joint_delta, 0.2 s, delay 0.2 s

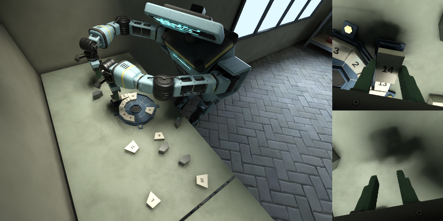R joints 122 51 -94 85 -87 89 -144, 572 -345 75, 0 0 -100, -4 -100 0, 33. L joints 119 -13 -93 52 94 -87 -118, 541 -119 64, -1 -2 -100, -4 -100 2, 40. Torso joints 393. Base. Camera 694 574 768, -39 -49 -78, -83 55 8

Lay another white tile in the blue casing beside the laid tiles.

L483500494502489512502460 B500500500
